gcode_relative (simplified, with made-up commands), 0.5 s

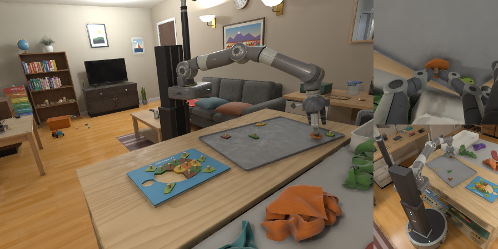R 863 3 58, 17 3 -99, -13 99 1, 7, tips 0 -16 175, 30 114 165, 0 14 177, -30 112 167. Base. Camera 1021 -1159 476, -62 72 -32, 77 63 -8

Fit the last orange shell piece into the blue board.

G91 G1 X-62.0 Y-97.6 Z28.7 A-0.3 B-0.1 C-14.6 S0.0
M100 (index) 0.0 -12.0 7.1
M100 (ring) 0.0 -11.5 6.7
